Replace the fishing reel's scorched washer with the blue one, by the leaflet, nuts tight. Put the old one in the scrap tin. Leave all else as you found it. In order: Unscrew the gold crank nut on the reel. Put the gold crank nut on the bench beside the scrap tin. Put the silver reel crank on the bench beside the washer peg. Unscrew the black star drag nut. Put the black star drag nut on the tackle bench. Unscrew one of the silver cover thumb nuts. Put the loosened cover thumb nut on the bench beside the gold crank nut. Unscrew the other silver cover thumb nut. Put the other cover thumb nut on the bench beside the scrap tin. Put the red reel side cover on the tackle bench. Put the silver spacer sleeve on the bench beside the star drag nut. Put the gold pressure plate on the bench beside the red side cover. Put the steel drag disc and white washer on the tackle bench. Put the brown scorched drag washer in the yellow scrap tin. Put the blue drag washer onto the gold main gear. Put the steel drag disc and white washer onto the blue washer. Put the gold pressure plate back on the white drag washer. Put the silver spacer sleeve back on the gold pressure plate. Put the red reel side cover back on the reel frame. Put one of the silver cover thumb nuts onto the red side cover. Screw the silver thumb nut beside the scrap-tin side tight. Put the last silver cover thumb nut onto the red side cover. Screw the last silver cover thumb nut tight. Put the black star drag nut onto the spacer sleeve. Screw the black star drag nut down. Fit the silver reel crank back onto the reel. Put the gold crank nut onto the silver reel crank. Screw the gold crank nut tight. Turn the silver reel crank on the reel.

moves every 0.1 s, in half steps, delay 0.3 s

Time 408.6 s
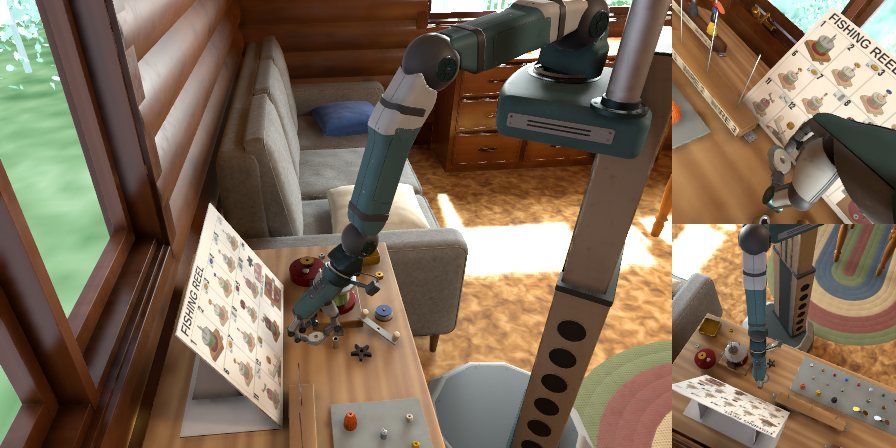C533 R485695438505600491406501466021t517522607i517571609m507545564e539562472

hold
hold
hold
hold
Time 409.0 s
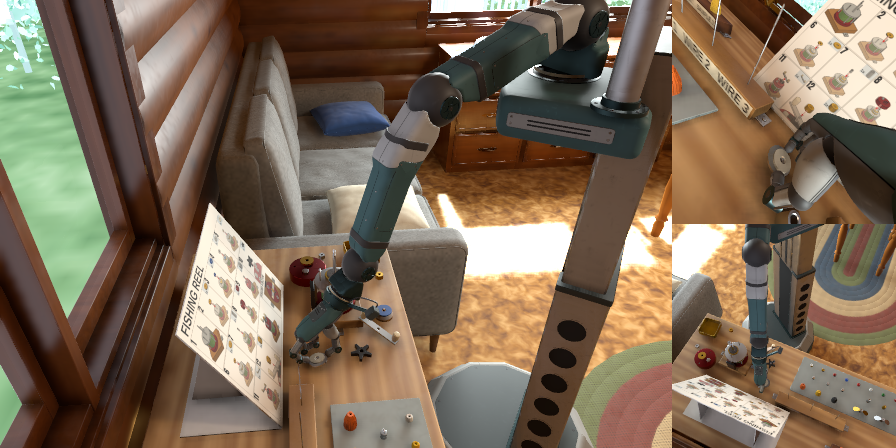C533 R485709438504599491406501466021t517522607i517571609m507545564e542577474

R501498502
Re494496499
Re493496498
Re492496496
R499500498e492496496
